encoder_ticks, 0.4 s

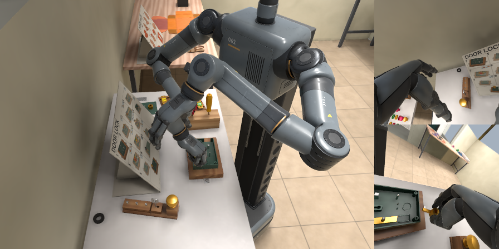R joints 34 44 -65 119 71 -59 -41, 363 11 118, 1 0 -100, -32 95 0, 14, tips 17 31 123, 25 64 125, 6 61 125, -13 42 59. L joints 59 57 -46 133 54 -93 69, 514 65 423, 0 0 -100, -99 17 0, 96, tips 17 13 122, 29 -106 123, 6 -107 125, -18 -107 121. Torso joints 850. Base. Camera 849 549 1005, -46 -56 -69, -77 64 -1
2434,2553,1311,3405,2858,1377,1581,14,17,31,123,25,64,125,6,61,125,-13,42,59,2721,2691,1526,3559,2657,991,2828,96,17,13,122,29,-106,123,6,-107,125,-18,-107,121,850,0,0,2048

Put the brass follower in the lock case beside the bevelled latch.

2430,2562,1242,3427,2910,1328,1391,0,18,38,122,25,60,124,6,58,124,-13,43,58,2721,2691,1525,3558,2657,991,2827,96,17,13,122,29,-106,123,6,-107,125,-18,-107,121,850,0,0,2048
